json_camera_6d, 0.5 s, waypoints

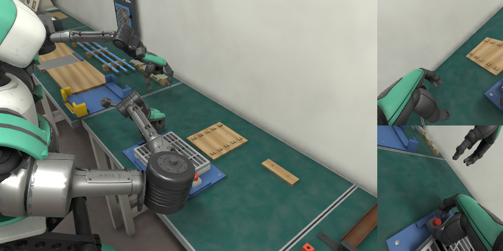R -134 33 1032, 2 79 61, 37 -57 73, 32, tips 15 23 124, 24 69 126, 6 70 125, -10 42 59, -22 41 53. L -110 -153 1104, 2 82 57, -88 29 -38, 59, tips 15 -10 124, 24 -84 125, 6 -84 126, -10 -40 66, -21 -39 59. Base. Camera 670, -2 -82 -58
{"right": {"position": [-0.134, 0.033, 1.032], "rotation": [-0.931, -0.204, 0.304, 0.365, -0.572, 0.735], "gripper": 0.032, "thumb": [0.015, 0.023, 0.124], "index": [0.024, 0.069, 0.126], "middle": [0.006, 0.070, 0.125], "ring": [-0.010, 0.042, 0.059], "little": [-0.022, 0.041, 0.053]}, "left": {"position": [-0.110, -0.153, 1.104], "rotation": [0.483, 0.493, -0.724, -0.875, 0.295, -0.384], "gripper": 0.059, "thumb": [0.015, -0.010, 0.124], "index": [0.024, -0.084, 0.125], "middle": [0.006, -0.084, 0.126], "ring": [-0.010, -0.040, 0.066], "little": [-0.021, -0.039, 0.059]}, "base": [0.000, 0.000, 0.000]}

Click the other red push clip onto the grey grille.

{"right": {"position": [-0.121, -0.021, 0.963], "rotation": [-0.931, -0.204, 0.305, 0.365, -0.572, 0.734], "gripper": 0.060, "thumb": [0.015, 0.009, 0.124], "index": [0.024, 0.084, 0.125], "middle": [0.007, 0.084, 0.125], "ring": [-0.010, 0.041, 0.065], "little": [-0.022, 0.040, 0.058]}, "left": {"position": [-0.112, -0.154, 1.103], "rotation": [0.483, 0.493, -0.724, -0.875, 0.291, -0.386], "gripper": 0.059, "thumb": [0.015, -0.009, 0.124], "index": [0.024, -0.084, 0.125], "middle": [0.006, -0.084, 0.126], "ring": [-0.010, -0.040, 0.065], "little": [-0.021, -0.039, 0.059]}, "base": [0.000, 0.000, 0.000]}
